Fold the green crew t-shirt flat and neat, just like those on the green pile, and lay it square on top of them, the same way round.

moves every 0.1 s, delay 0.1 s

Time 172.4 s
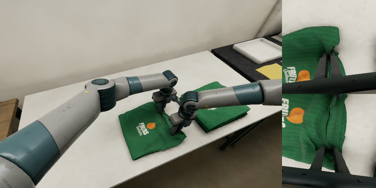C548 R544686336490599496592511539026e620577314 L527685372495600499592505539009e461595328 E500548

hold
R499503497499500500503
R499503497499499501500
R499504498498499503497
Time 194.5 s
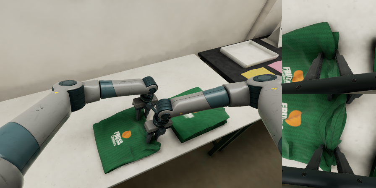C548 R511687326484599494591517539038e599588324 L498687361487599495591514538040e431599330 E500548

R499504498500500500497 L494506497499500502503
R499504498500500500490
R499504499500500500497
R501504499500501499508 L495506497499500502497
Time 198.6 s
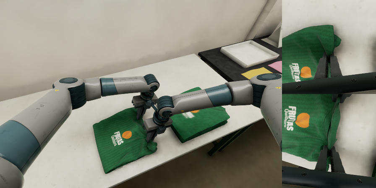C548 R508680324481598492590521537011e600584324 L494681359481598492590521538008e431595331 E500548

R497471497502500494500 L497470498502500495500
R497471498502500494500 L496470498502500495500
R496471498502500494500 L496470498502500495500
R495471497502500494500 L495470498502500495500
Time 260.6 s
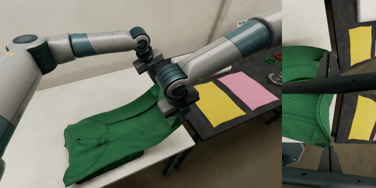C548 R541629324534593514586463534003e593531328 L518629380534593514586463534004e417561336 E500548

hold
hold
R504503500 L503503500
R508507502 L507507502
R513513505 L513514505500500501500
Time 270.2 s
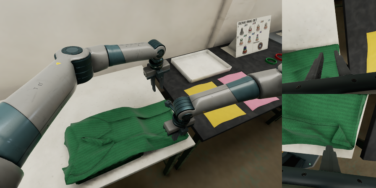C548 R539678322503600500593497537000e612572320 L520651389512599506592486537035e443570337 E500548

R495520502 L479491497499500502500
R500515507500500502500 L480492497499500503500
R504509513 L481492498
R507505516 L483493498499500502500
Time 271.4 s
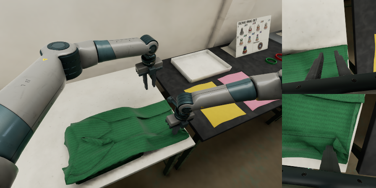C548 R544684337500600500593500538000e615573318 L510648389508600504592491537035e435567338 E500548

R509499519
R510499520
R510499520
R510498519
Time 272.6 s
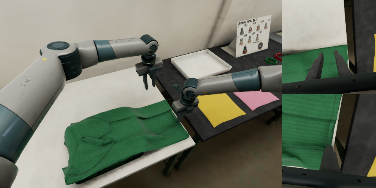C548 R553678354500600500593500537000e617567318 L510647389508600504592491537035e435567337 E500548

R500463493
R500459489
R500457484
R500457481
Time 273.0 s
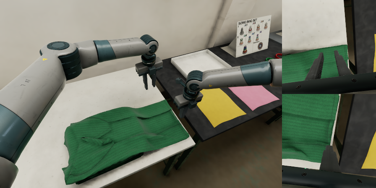C548 R553666351500600500593500537000e621560316 L510647389508600504592491537035e435567338 E500548

R500463482
R499470484e505482496 Le504502500
R499481489
hold
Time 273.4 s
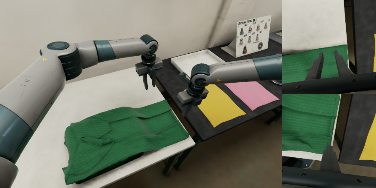C548 R554656347500600501593500537000e624554313 L510648389508600504592491537035e435567338 E500548

hold
hold
hold
R494498498500499500540 L495498498500501500520
R489496496500498500540 L490498496
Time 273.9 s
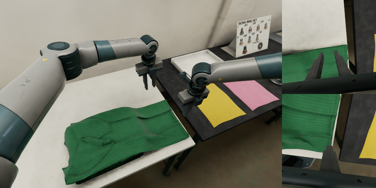C548 R553655346500600500593500538003e624553313 L510648389508600504593491537040e435567338 E500548

R482495494500497500540 L483498495
R476493493500496500516 L478498493e481496500
R469492491500495500500 L472498492
R464491489500494501500 L468498491499500501500
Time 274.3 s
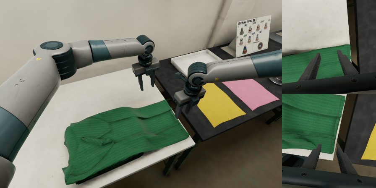C548 R547653344500600500591500541050e620552317 L504647387508600504593491536055e428565337 E500548

R458491487500492501500 L462498489
R453491485500491501500e467498521 L458498488499501501500
R449491484499490501500e461498523 L455498487
R446491484499490501500e459497523 L452497486499501501500
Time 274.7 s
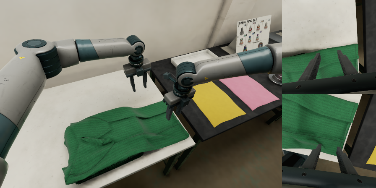C548 R533650340499600500587501550050e610551323 L492647384507600503593492536055e416564336 E500548

R446492484499490501500e457499522 L451497486499501501500
R446494484500490502500e456500520 L452497486
R446495484500490502500 L452498486499501501500
R446495485500490502500 L452497486499501502500
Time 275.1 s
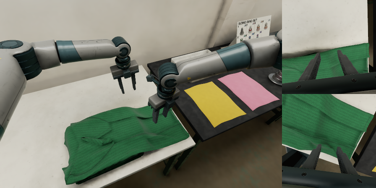C548 R515648335498600499581502559050e596550330 L476646380506600503593493535055e402563332 E500548

R446495485500490502500 L452497486e463496485
R446497485500490502500 L452497486e465494485
R446497485500490502500 L453498485499501501500
R447499485500490501500 L453498485499501501500
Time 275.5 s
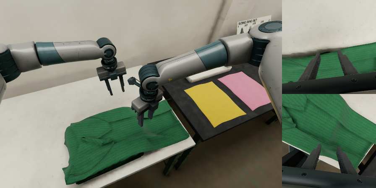C548 R498648331496600499573504568050e580552335 L461646376505600502594495534055e389562327 E500548

R447499485500489501500 L453498486
R447499485500489501500 L453497486499501502500
R447500486500489500500 L453497486
R448501486501488500500 L453497486
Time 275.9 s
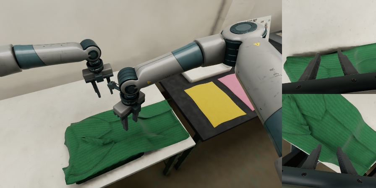C548 R481648327496600498564504576050e563554337 L445645372503600501594496533055e377561320 E500548

R449504486501488499500 L453497486500501501500e469496477
R448505486501488499500 L454497486500501501500e471495477
R448506486501488499500 L454497486499501502500
R448507487501488500500 L454497486
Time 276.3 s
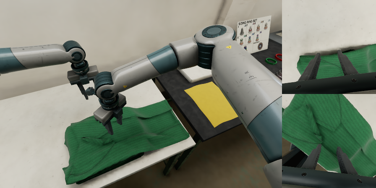C548 R464650323498600498553503584050e545556337 L430645368502600501595497532055e366560311 E500548

R449509488501488500500 L455497486499501501500
R451510488501488500500 L456497487499501501500
R454510488501489500500 L459497488
R459509489501490500500 L463498489500501501500
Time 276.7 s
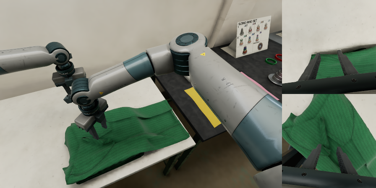C548 R447653320499600498541502591050e528560334 L415644364502600500595498531055e358559303 E500548

R465508491501492500500 L468498490
R470507493501493500500 L473498491500501501500
R477505494501494500500 L479498493e492497490
R483504495 L485498495
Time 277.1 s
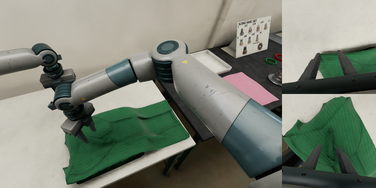C548 R437656317500600499533501594050e517563330 L406644362501600500595499530055e353559297 E500548

R490502497501497500500 L491498496500500501500
hold
hold
hold
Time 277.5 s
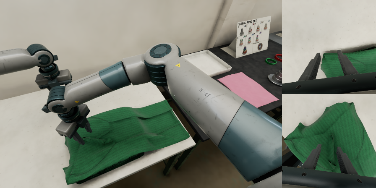C548 R434657317501600499531500595050e514564328 L403644361500600500595500530055e352558295 E500548

hold
hold
R501499498
R502499498 L503498500
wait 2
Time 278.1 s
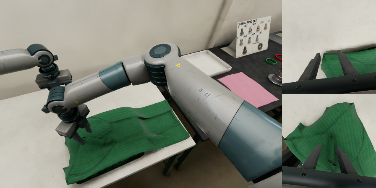C548 R434657317500600500531500595050e514564328 L404644361500600500595500530055e352558296 E500548

R502499499 L502499499
hold
hold
R501504499
R502509499
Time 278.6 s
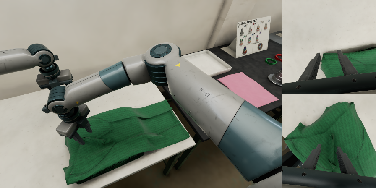C548 R434657317500600500531500595050e514564329 L404644361500600500595500530055e352558296 E500548

R502515499
R502519499
R501521499501499501500
R501522499
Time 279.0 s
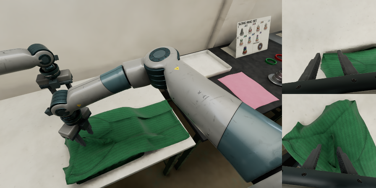C548 R434663317500600500531500595050e514568328 L404644361500600500595500530055e352558296 E500548

R501519499
R502516499500499500500
R501510499
hold
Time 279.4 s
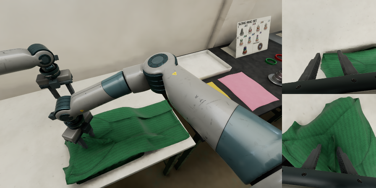C548 R434669317500600500530500596050e514572327 L404644361500600500595500530055e352558296 E500548

hold
hold
hold
R502499499501500500460
R502499499501500500460
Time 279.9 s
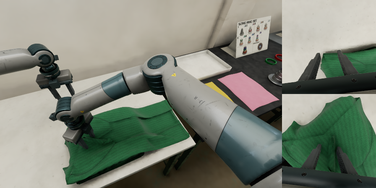C548 R434669317500600500530500596048e514572327 L404644361500600500595500530055e352558296 E500548

R501499499500500500460
R501499499500500500492
R501499499500500500495
R501499499
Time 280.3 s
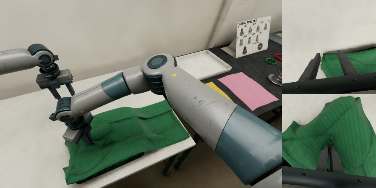C548 R435669317500600500529500596003e514572327 L404644361500600500595500530055e352558296 E500548

hold
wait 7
R501495498500500502500
R501491497499500503500
R502485495499501504500
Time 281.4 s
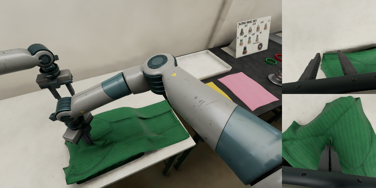C548 R435668317499600500530500596003e515571328 L404644361500600500595500530055e352558296 E500548

R503481492498501505500
R503477489497501506500
R504475486497501508500
R505474483497502510500
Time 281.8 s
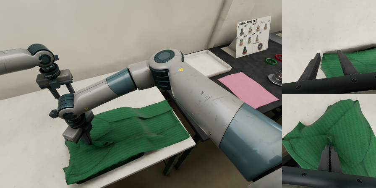C548 R435662314493600498530505595003e520568330 L404644361500600500595500530055e352558296 E500548

R506475481498504511500
R507477479498505513500e529493510
R508478477498506513500
R509479476498506514500
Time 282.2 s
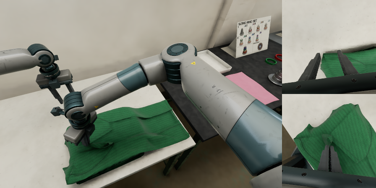C548 R437654308479598497534510593003e529565334 L404644361500600500595500530055e352558296 E500548

R510481474497506514500
R510483473496506515500
R509485473496506515500
R509486472495507516500
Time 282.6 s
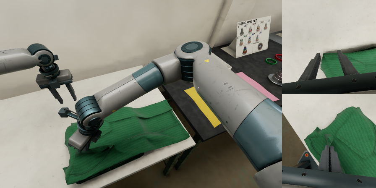C548 R440649300463593496538519590003e540567336 L404644361500600500595500530055e352558296 E500548

R509487472495507516500
R509488473494507515500
R509490476495506514500
R507492480496505511500
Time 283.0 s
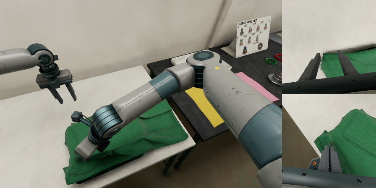C548 R442645292448585495541531586003e551577336 L403644361500600500595500530055e352558296 E500548

R506495485497504508500
R504497490498502505500
hold
hold
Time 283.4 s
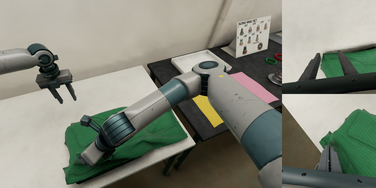C548 R443644288442581494541536584003e555583334 L403644361500600500595500530055e352558296 E500548

hold
R501499499
hold
L503499496500499500495
L506499492499498500500
L511501485498497500500
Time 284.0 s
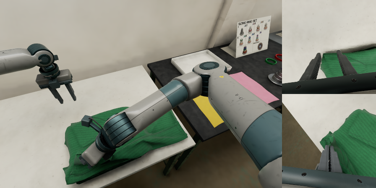C548 R443644288441581494541536584003e556583334 L404644361500600500595500531050e351558295 E500548

L517502478498496499500
L522505471497495499500
L525508466497493499500
L526510464497493499500
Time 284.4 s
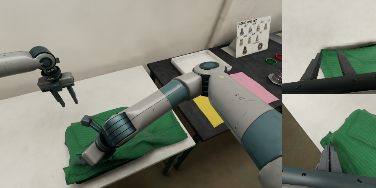C548 R443644288441581494541536584003e556583334 L409645354501600498594500535050e351560295 E500548

L526512464496492499500
L526514464496492498500e502506502
L525516465496492498500
L524517466496492498500
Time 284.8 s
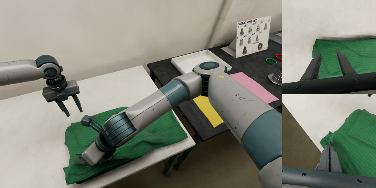C548 R443644288441581494541536584003e556583334 L417650343503600494590500543050e351562295 E500548

L523518466497493498500
L522520467497493498500
L521522468497494498500
L519524470497494499500
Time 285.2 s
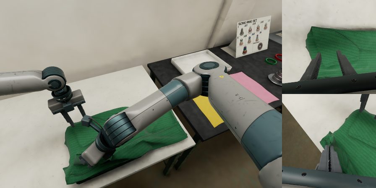C548 R443644288441581494541536584003e555583334 L424656332505599491586500551050e351566295 E500548

L517526472498494499500
L515524477498495499500
L511519482499496499500
L508513487
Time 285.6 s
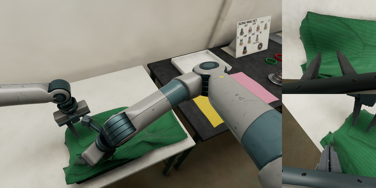C548 R443644288441581494541536584003e555583334 L429665324507599489583501556050e353571295 E500548

hold
hold
hold
hold
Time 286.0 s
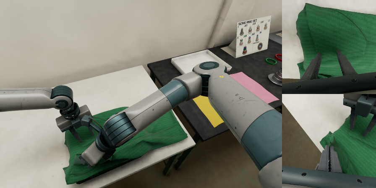C548 R443644288441581494541536584003e555583334 L430667321508599488582500557050e353572295 E500548

hold
L501500499
L501501499
L501502498
L501503498
hold
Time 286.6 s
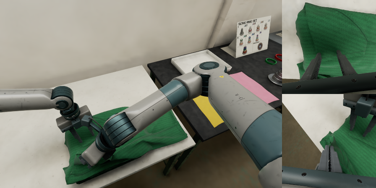C548 R443644288441581494541536584003e555583334 L430668321508599488582500557050e353573295 E500548

L501503499
L501502499
L501503499
L501502499
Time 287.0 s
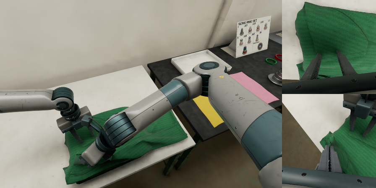C548 R443644288441581494541536584003e555583334 L430669321508599488582500557050e353573295 E500548

L502502498
L502501498
hold
L501500499
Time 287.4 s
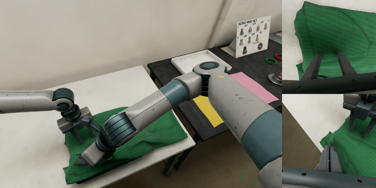C548 R443644288441581494541536584003e555583334 L431670321508599488582500557050e353574295 E500548

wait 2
L501500499
L501502499
L501503499
L501504498
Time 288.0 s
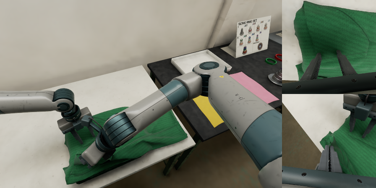C548 R443644288441581494541536584003e555583334 L431671321508599488582500557050e353574295 E500548

L501504498
L501504498
L501502499
hold
L501501499
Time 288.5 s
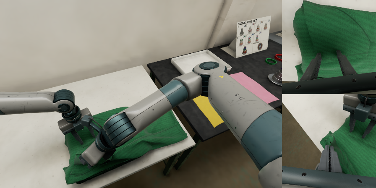C548 R443644288441581494541536584003e555583335 L431672321508599489582500557050e353575296 E500548

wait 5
L501500498
hold
hold
hold
L501501499501499498500
L501501499502499496500
hold
hold
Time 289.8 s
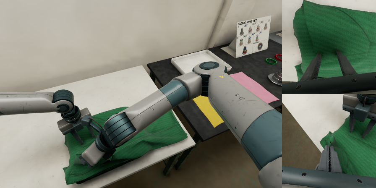C548 R443644288441581494541536584003e555583335 L431671321510599490582498558050e352575294 E500548

L501502498501500499500
hold
L501501498
hold
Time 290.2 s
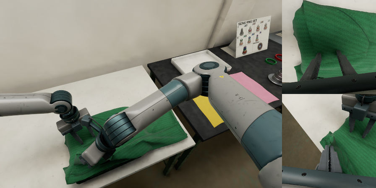C548 R443644288441581494541536584003e555583335 L430671321511599491582497558050e352575293 E500548

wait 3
L501502498499500500500
L501501498498500502500
L501501498498500503500
hold
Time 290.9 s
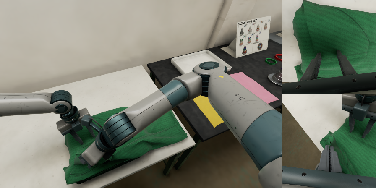C548 R443644288441581494541536584003e555583335 L431671321510599490582498558050e353575295 E500548

L501501499499500501500
hold
hold
hold
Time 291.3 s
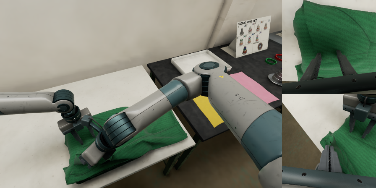C548 R443644288441581494541536584003e555583335 L431672321508599489582500558050e353575295 E500548

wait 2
L501502498500500500495
hold
L501501498500500500495
hold
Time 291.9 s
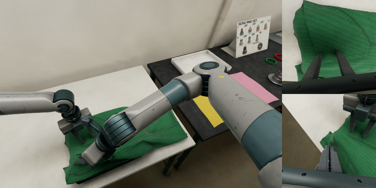C548 R443644288441581494541536584003e555583335 L431672321508599489582500558041e353575295 E500548

L501501499500500500495
hold
L501501499500500500495
hold
